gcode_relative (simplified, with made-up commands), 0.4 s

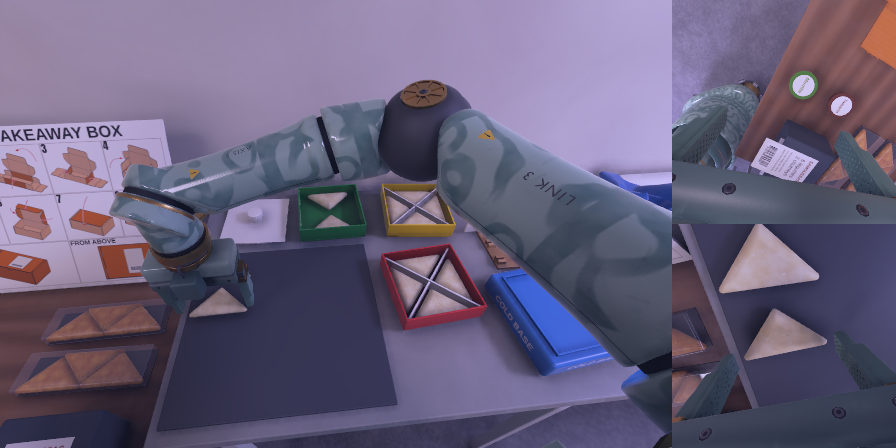R 487 66 42, 0 0 -100, -24 -97 0, 97. L 286 429 155, -1 -1 -100, 100 0 -1, 110. Base. Head -21 46. Camera 188 -28 470, 66 -25 -71, -35 -94 0

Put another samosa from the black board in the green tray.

T1 G91 G1 X0.1 Y0.3 Z-17.9
